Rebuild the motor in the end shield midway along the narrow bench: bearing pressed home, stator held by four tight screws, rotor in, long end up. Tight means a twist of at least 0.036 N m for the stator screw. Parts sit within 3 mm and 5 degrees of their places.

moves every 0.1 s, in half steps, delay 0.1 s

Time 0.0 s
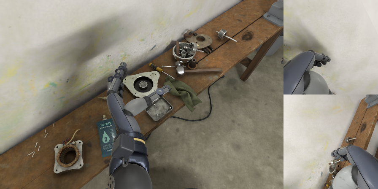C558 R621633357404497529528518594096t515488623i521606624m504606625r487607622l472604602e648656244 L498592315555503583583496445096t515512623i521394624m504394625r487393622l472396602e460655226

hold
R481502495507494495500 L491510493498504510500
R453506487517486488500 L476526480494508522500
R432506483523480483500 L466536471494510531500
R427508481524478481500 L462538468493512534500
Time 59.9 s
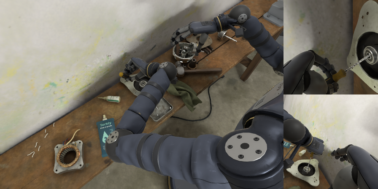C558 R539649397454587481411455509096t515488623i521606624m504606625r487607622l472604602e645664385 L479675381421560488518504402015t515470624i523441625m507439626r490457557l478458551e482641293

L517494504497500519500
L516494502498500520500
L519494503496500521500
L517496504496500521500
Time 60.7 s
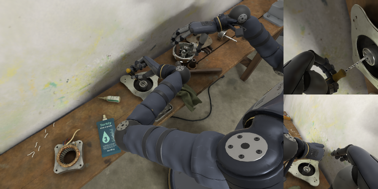C558 R539649397454587481411455509096t515488623i521606624m504606625r487607622l472604602e645664385 L484673382409539486517504402015t515470624i523441625m507439626r490457557l478458551e487643300

L504498500499504507500
L513496501497508512500
L519496503497510514500
L517496504497508514500
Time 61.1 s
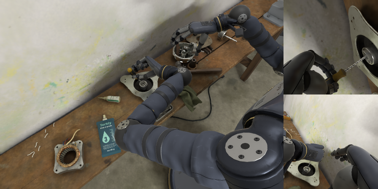C558 R539649397454587481411455509096t515488623i521606624m504606625r487607622l472604602e645664385 L486672383406532490512504401015t515470624i523441625m507439626r490457557l478458551e487643301

L517496504497508514500
L517494504497508514500e500494511
L514496503498506510500
L509496501
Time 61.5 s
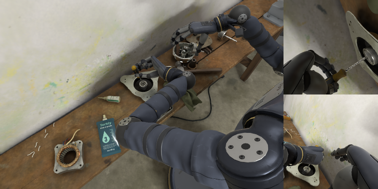C558 R539649397454587481411455509096t515488623i521606624m504606625r487607622l472604602e645664385 L489671384403523494507503400015t515470624i523441625m507439625r490457557l478458551e487642303

L504496500
L502494499
L502492499
L500492500
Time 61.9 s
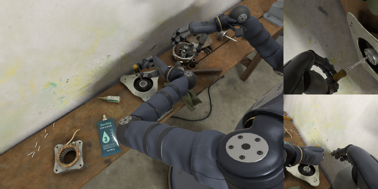C558 R539649397454587481411455509096t515488623i521606624m504606625r487607622l472604602e645664385 L490670384403522494506502400015t515470624i523441625m507439625r490457557l478458551e487642303

hold
hold
hold
L500492500
L497486499
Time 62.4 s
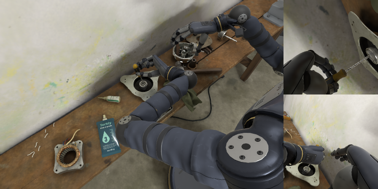C558 R539649397454587481411455509096t515488623i521606624m504606625r487607622l472604602e645664385 L490669384403522494506502400015t515470624i523441625m507439625r490457557l478458551e487642303

L493480499500500496500
L488476498501500491500
L484474498501500487500
L481476497502500484500
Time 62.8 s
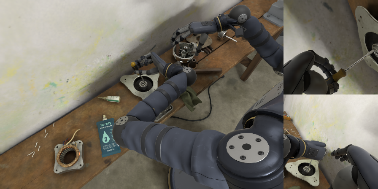C558 R539649397454587481411455509096t515488623i521606624m504606625r487607622l472604602e645664385 L488664384404528494507502400015t516470624i523440625m507439625r490457557l478458551e485639301

L486486497502500488500
Lt501486496m499507498
hold
L500498500500500500500
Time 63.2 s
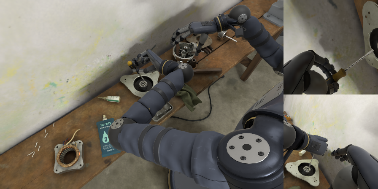C558 R539649397454587481411455509096t515488623i521606624m504606625r487607622l472604602e645664385 L486662383406533495507503400015t515470624i523440626m506440626r490457557l478458551e483638300

L502498499499502498500
L509500505496508486500
L516500513492514475500
L522498517491516469500e488484497
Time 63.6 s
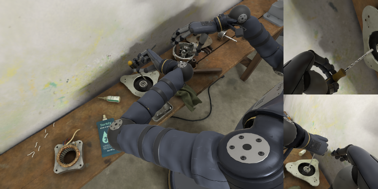C558 R539649397454587481411455509096t515488623i521606624m504606625r487607622l472604602e645664385 L488663385409542499501499400015t515470624i523440626m506440626r490457557l478458551e482638299

L522498517491518469500
L522500517491518469500t500486496i500506498
L520500517490518467500
L520500517490518467500
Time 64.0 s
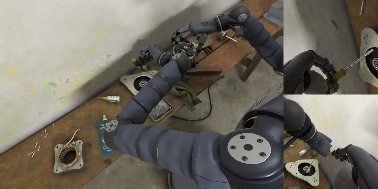C558 R539649397454587481411455509096t515488623i521606624m504606625r487607622l472604602e645664385 L493664389422562506487493401015t515470624i524440625m506439626r490457557l478458551e480635298

L519500518491518469500
L519502518491518469500
L519504520490518467500
L520508522490518467500
